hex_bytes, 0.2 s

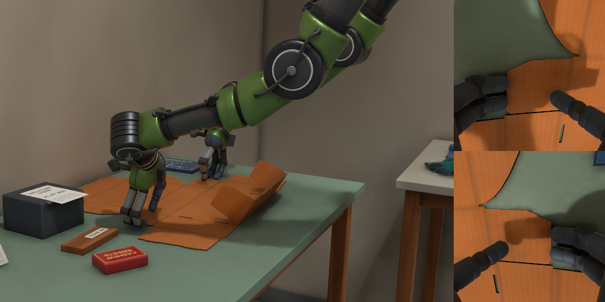R -39 448 1621, -20 97 -14, 32 20 92, 43, tips 0 -31 130, 12 30 131, -12 29 130. L -163 448 1303, -5 97 24, 38 -20 90, 42, tips 0 30 130, 12 -29 130, -12 -30 130. Base. Camera 455, 1 22 98, 100 -3 0

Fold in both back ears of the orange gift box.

8097EB7DA800800800A968008008008008008008008008008078117CF800800800AAF800800800800800800800800800800800800
